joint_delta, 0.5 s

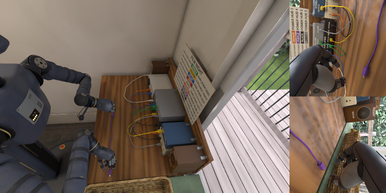R joints 72 35 -105 126 23 -115 76, 438 -207 58, 3 -63 -78, 100 1 2, 16, tips 15 25 124, 15 69 125, 6 44 74, -10 40 66, -21 39 59. L joints 35 33 -64 135 -6 -107 23, 441 155 96, 30 55 -78, -90 44 -3, 14, tips 15 -26 124, 15 -68 125, 6 -43 74, -10 -40 66, -22 -39 59. Torso joints 678. Base. Camera 532 -439 870, 14 66 -74, 99 -12 9

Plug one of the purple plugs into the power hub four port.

R468490481454464534508485t500508498i501491498m500500499r500500499l500500500 L500500500501500499500499t500500500i499501500m500500500r500500499l500500500 B500500500
